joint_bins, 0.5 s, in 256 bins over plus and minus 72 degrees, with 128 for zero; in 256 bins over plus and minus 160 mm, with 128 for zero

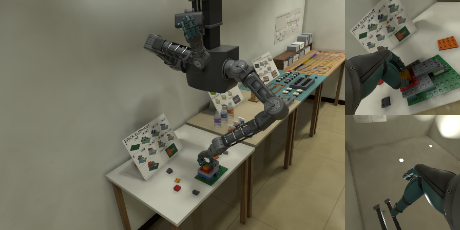R joints 126 -7 -97 93 -25 -96 -31, 396 159 1701, 11 -41 91, 63 73 25, 96, tips 15 -12 123, 21 106 124, 4 106 125, -13 107 122. L joints 48 63 -96 108 90 -28 -56, 333 188 854, 0 -1 -100, -8 100 -1, 27, tips 16 -25 124, 24 -66 125, 6 -67 125, -10 -43 56. Torso joints 501. Base. Camera 1350 999 1862, -62 -65 -44, -68 73 -11

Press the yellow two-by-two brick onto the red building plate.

128 128 128 128 128 128 128 255 128 128 128 128 128 128 128 128 128 128 128 128 128 127 128 127 128 128 129 32 128 128 128 128 128 128 128 128 128 128 128 128 128 128 128 128
